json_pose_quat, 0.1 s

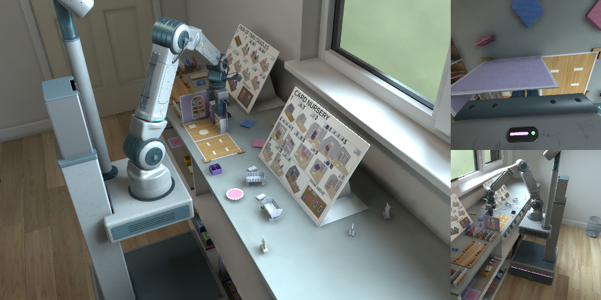R 426 253 805, -1 1 -100, -1 -100 -1, 4. Base. Camera -110 -1229 1710, 29 77 -57, 92 -38 -5
{"arm": {"position": [0.426, 0.253, 0.805], "rotation": [0.004, -1.000, 0.007, 0.004], "gripper": 0.004}, "base": [0.000, 0.000, 0.000]}

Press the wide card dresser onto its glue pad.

{"arm": {"position": [0.420, 0.253, 0.821], "gripper": 0.007}}
